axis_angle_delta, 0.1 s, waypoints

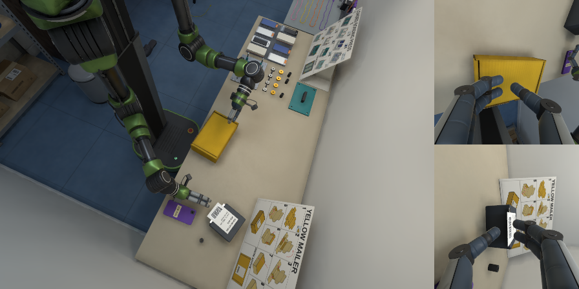R 523 -417 934, 97 5 -25, 25 0 97, 21, tips 0 -20 146, 12 19 147, -12 19 147. L 476 -26 1006, -4 -40 -91, -11 -91 41, 12, tips 0 15 145, 12 -14 147, -12 -13 146. Base. Camera 538 -509 1887, -8 36 -93, 92 39 8

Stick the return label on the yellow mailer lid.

right position: -0.3 -1.2 -0.4; rotation: -0.76 -0.02 -0.65 0.9; gripper: 2.1; thumb: 0.0 0.0 0.1; index: 0.0 0.0 0.0; middle: 0.0 -0.1 0.0
left position: -0.1 0.1 0.0; rotation: 0.98 0.01 0.21 0.6; gripper: 1.1; thumb: 0.0 0.0 0.1; index: 0.0 0.0 0.0; middle: 0.0 -0.1 0.0
base: 0.0 0.0 0.0
